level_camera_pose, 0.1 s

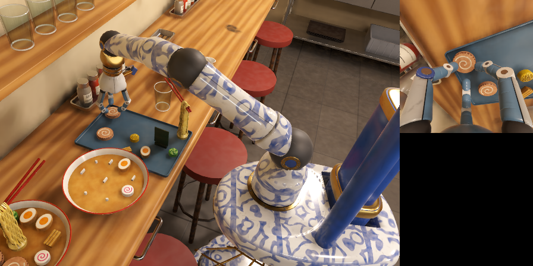R -218 795 931, -7 100 3, 33 5 -94, 36, tips 0 -26 146, 23 13 146, -23 13 147. Base. Camera 1721, 8 69 72, 99 -11 0
R446699483493600503533505406036t500500500i500500500m500500500 B500500500

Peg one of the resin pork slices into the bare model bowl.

R445700482492600503533505406036i499501500
